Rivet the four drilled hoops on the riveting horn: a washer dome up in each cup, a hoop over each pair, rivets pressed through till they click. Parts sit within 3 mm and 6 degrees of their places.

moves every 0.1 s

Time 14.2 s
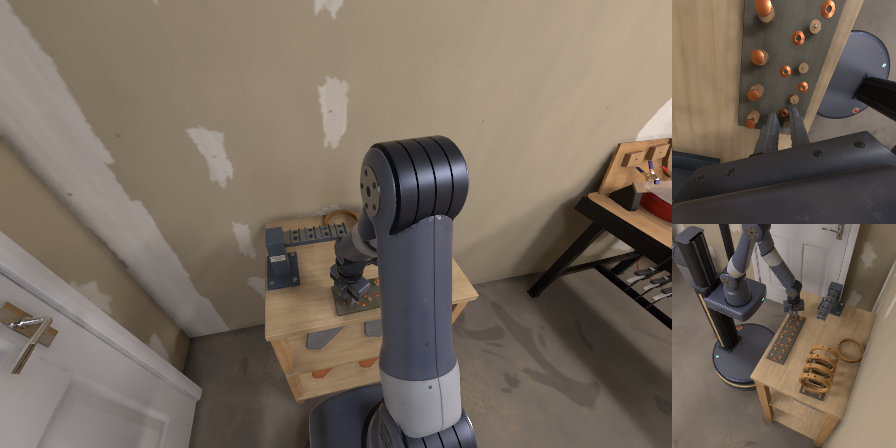C543 R507677344500600500570500428017e519543305 E490543

R501508499
R501503500
R501501500
hold
hold
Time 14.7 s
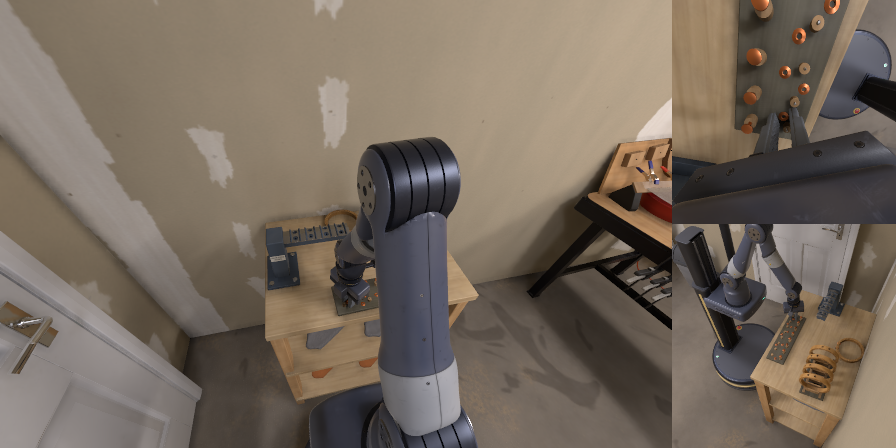C543 R507679344500600500570500428017e518545307 E490543

R501501500500500500482
hold
hold
hold
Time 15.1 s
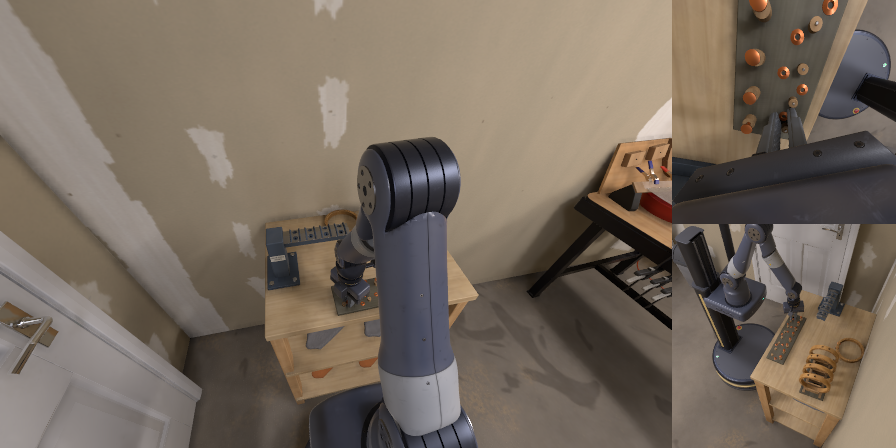C543 R507679344500600499569499428013e518545307 E490543

hold
hold
R500495500
R500488500
R499477501500501500500
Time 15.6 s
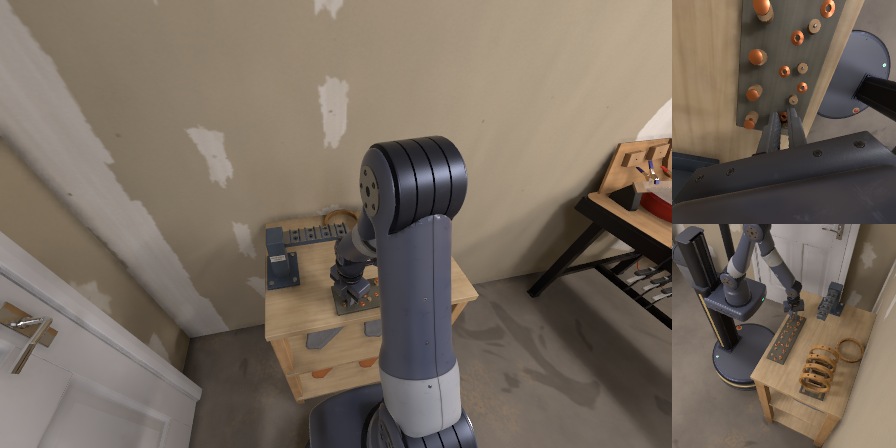C543 R507675344500600500569500428013e519543304 E490543

R497468503499503500500
R493459507498506499500
R488456511497509498500
R483457516496511497500
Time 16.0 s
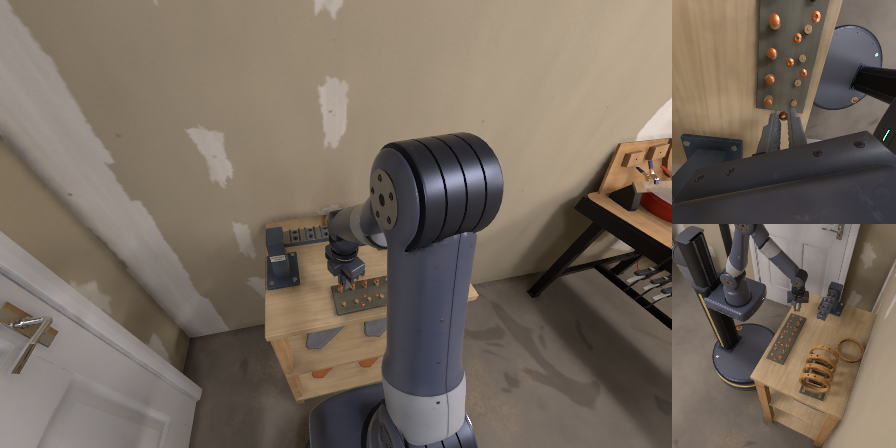C543 R503660348502600497563497422013e521538295 E490543

R479460521496512497500
R475464525496513498500
R472467527496513498500
R471472529495512498500
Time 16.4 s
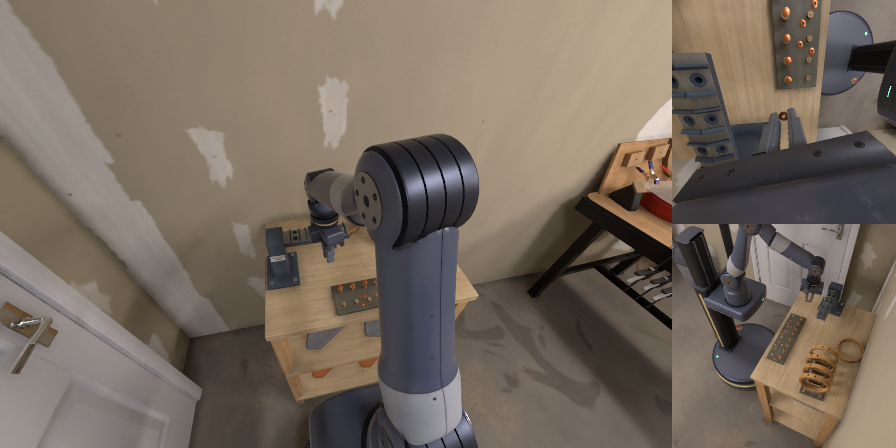C543 R490642359505599490545488411013e517540297 E490543

R469475530495512498500
R467478532496512499500
R467481532496512499500
R467486532496511499500
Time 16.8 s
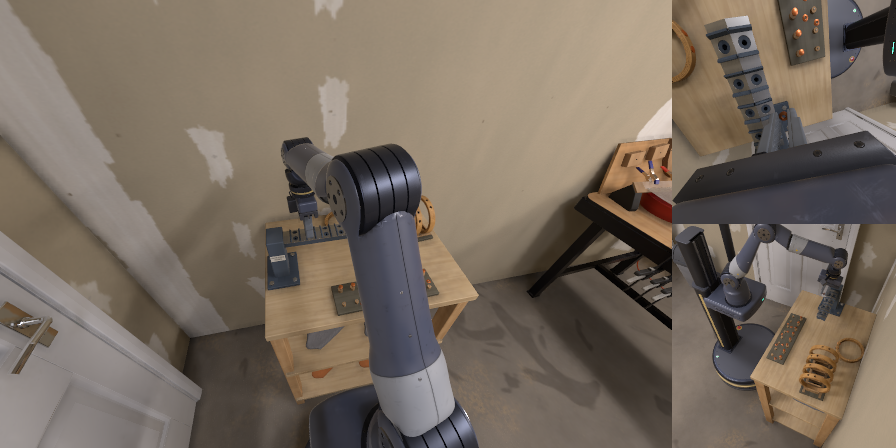C543 R476632373506598482527481406013e509548309 E490543

R467492531496509500500
R472500525498506500500
R481508516
R491512506
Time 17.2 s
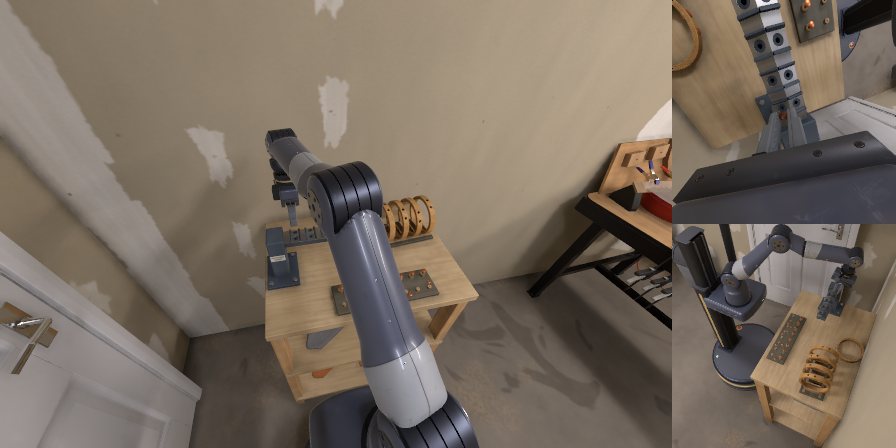C543 R465633382505598479520478405013e501560320 E490543

R498512500500500501500
R501507498
hold
hold
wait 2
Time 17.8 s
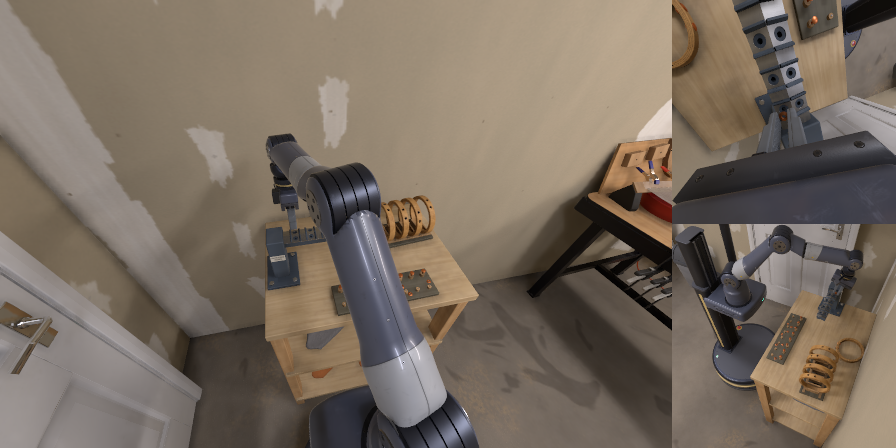C543 R464636382505598479521478405013e501561321 E490543

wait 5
R502505498
R502510497500499500500
R502510497
R502508497
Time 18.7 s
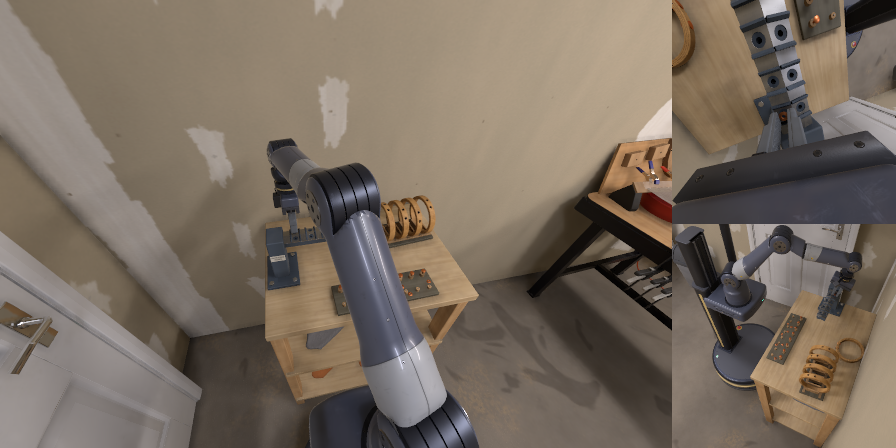C543 R464640381505598479521478405013e501562321 E490543

hold
hold
R501499499
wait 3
R501499499500499500511
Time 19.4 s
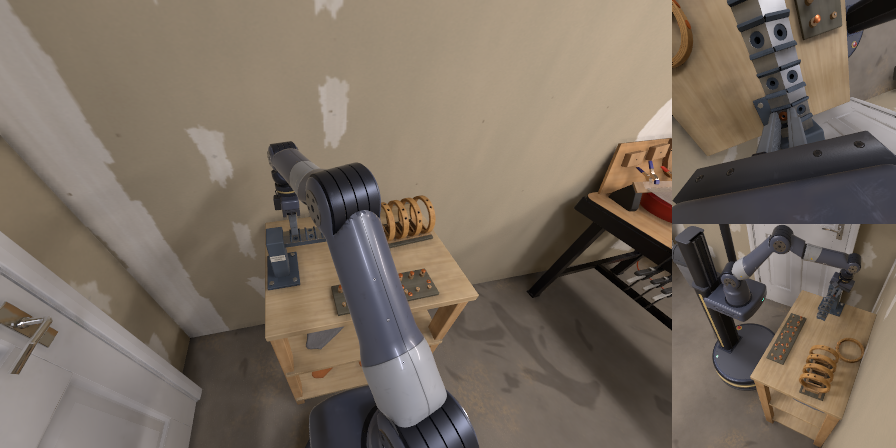C543 R465641381505598479522478405013e501561321 E490543

hold
hold
hold
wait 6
R501493500501501500494
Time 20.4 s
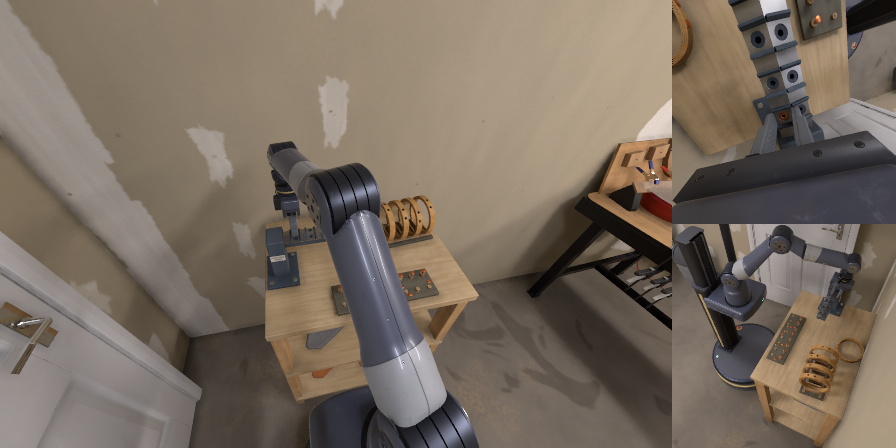C543 R465641381505598479522478405024e501562321 E490543

R502486501
R507480498
R514478494501501500500
R525484485502503501500
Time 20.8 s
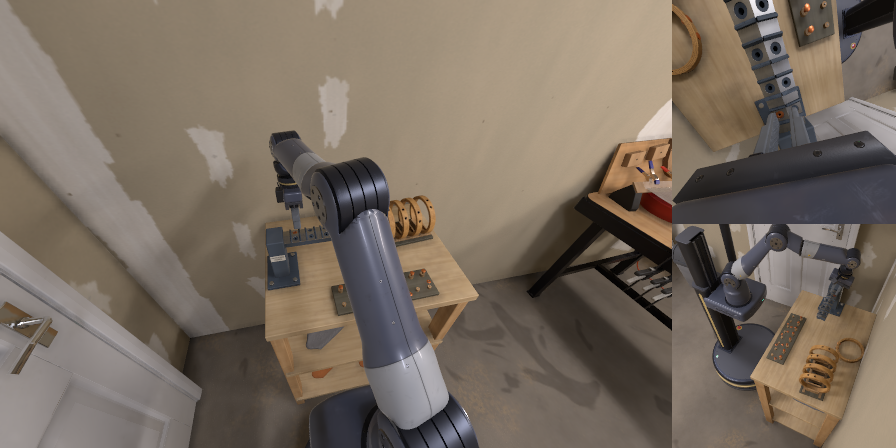C543 R469633380505598480520480404018e503558318 E490543

R533494477503505501500
R538504472504506501500
R539512471504506500500
R539517470504506500500
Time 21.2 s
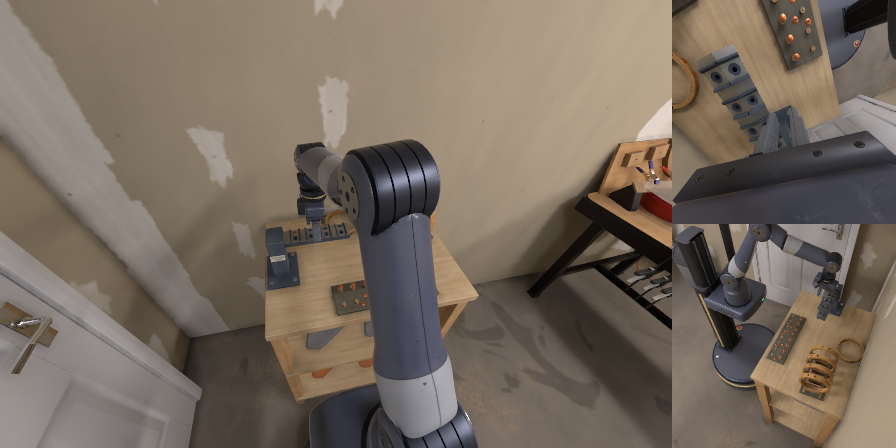C543 R485636369502599486512486402018e513545306 E490543

R538520470505506500500
R537522471505507500500
R535524471504507500500
R533527472504506500500
